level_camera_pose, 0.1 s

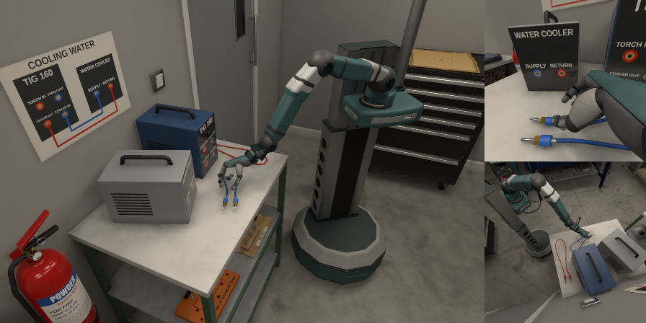R -82 812 948, -28 69 -67, -95 -10 29, 19, tips 15 23 124, 15 71 125, 6 44 75. Base. Camera 1725, -2 59 81, 100 3 0
R480703487472569433405490529019t500500500i500500500m500500500 B500500500

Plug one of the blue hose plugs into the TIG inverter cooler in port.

R479706486472570434405489529014t501505499i501495499m500500499
